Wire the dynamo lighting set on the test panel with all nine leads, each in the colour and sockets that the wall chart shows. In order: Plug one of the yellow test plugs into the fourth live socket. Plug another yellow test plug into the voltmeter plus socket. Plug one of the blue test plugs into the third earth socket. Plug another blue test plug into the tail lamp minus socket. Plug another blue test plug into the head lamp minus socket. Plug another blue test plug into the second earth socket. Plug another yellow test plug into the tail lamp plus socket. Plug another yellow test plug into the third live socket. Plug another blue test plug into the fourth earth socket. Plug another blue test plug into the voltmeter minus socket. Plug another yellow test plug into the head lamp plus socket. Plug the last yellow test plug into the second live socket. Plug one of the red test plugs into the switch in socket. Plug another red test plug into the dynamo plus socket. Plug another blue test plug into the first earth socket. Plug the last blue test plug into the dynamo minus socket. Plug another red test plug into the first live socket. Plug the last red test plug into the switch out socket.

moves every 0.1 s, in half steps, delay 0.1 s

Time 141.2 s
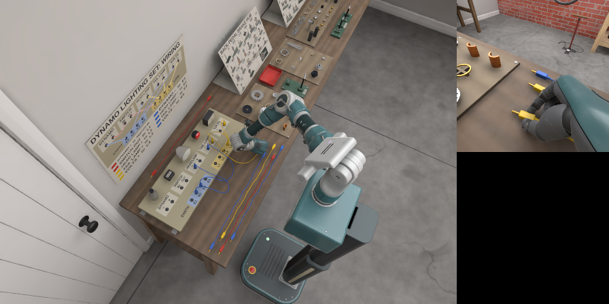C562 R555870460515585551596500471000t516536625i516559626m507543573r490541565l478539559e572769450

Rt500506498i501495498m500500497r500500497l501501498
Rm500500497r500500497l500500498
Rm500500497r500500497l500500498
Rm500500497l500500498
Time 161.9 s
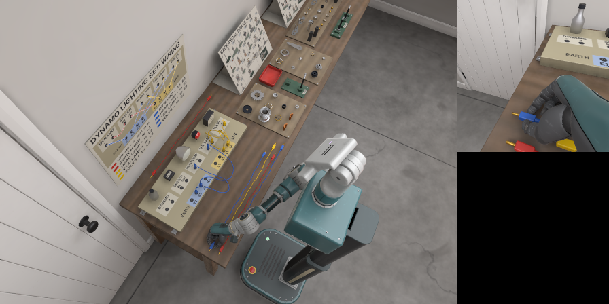C562 R493869328471581448413500549002t515534625i516560625m506544574r490540566l478539559e592826394

Rt500508497i501493497m500500498r500500498l501500499
Rt501512496i502488496m500500497r500500497l501500497
Rt500507498i501493498m500500497r500500497
Rt501505499i501495499m500500497r500500497l501500497
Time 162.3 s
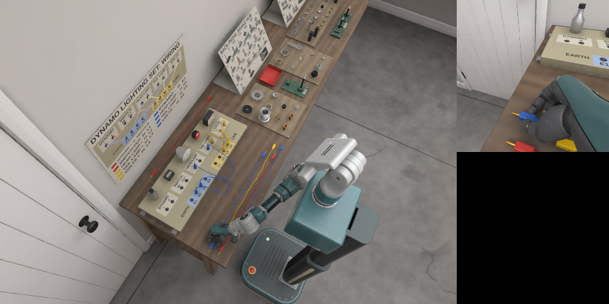C562 R493869328471581448413500549000t515536624i516558625m506544573r490540564l479539558e592826394

Rm500500497r500500497
Rm500500497r500500497l500500498
Rt500505498m500500497l500501498
hold
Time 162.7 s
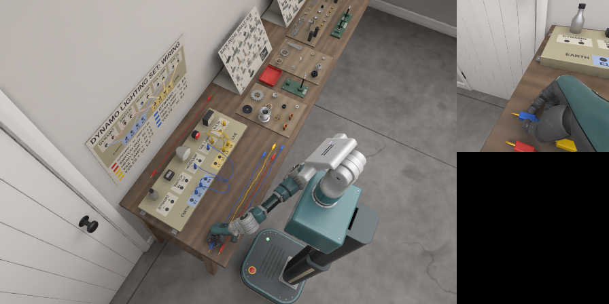C562 R493869328471581448413500549001t516536624i516559625m507544569r490540561l479539555e592826394

Rm500500497r500501499l500501499
hold
hold
R503490501501500502500r499501499
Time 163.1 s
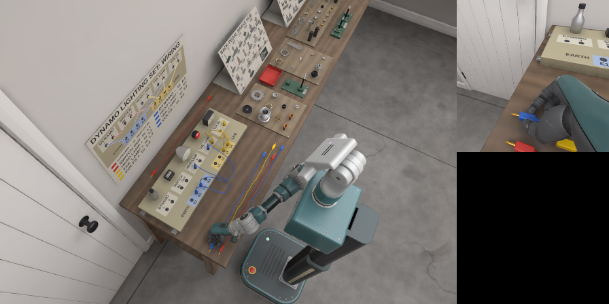C562 R493869328471581448413500549001t515535624i516558625m507544566r490541559l479541553e592826394

R504476507502498503500
R505456522508486514500
R503442535515474526500
R501438552523466537500
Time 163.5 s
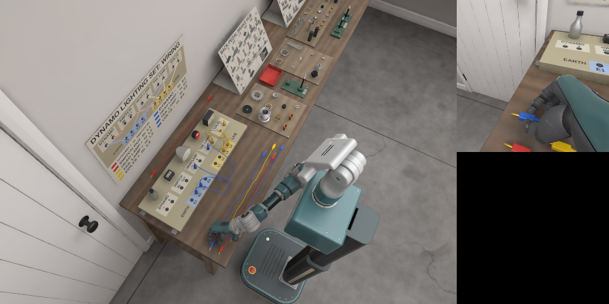C562 R494865330470581449411495545001t515535624i516558625m507544565r490541558l479541553e593825398

R499442564527464544500t501507498i501493497r500501499l500500499
R499450572533464546500t501506499i500494498
R496456575537466546500t502508498i501493498m500501499l500501499
R493462577542470543500t501509497i501492497m500501498r500501499l500501499e520454569
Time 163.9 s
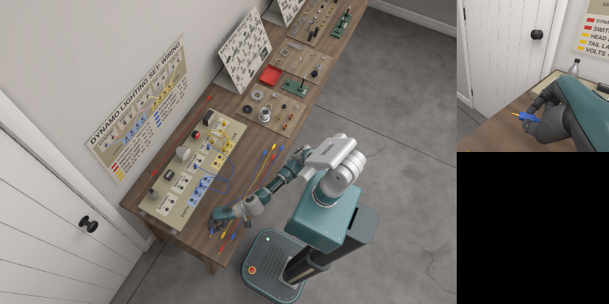C562 R493853343458579456409462519001t515535624i516558625m507544565r490542558l478541553e597818415

R492468580547472538500t501510496i502490496e516454562
R490472581551474533500t501511496i502489496r500501499e515456556
R491476583554474532500t501510497i502491497m500500499r500500499l500500499e515458551
R491478583557476528500t501508498i501492498e509452550
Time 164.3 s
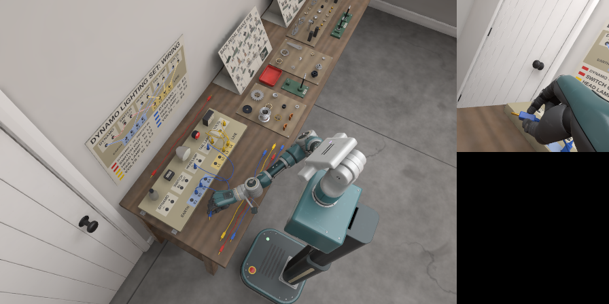C562 R491845361443577471423438484001t516536624i516558625m507545563r490543557l478542552e601809428

R489482584558476525500t501510497i501491497e505448550
R488486585560476521500t500505498i500494498
R488490585560476517500t500505499i500495499m500500501l501500501
R489494586561476514500r500500501
